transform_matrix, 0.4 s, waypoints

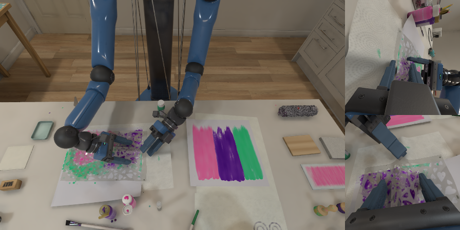R 618 -131 21, -2 77 -63, 100 3 0, 74. L 620 -53 34, 59 -66 -46, 1 -56 83, 33. Camera 918 9 687, -58 6 -81, 5 100 4
right matrix: -0.021 1.000 -0.021 0.618 0.632 0.030 0.775 -0.131 0.775 0.003 -0.632 0.021; gripper: 0.074
left matrix: 0.807 0.008 0.590 0.620 0.492 -0.563 -0.665 -0.053 0.327 0.827 -0.458 0.034; gripper: 0.033

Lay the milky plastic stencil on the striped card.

right matrix: -0.021 1.000 -0.022 0.618 0.634 0.030 0.773 -0.131 0.773 0.003 -0.634 0.019; gripper: 0.094
left matrix: 0.806 0.010 0.591 0.620 0.495 -0.559 -0.665 -0.058 0.324 0.829 -0.456 0.034
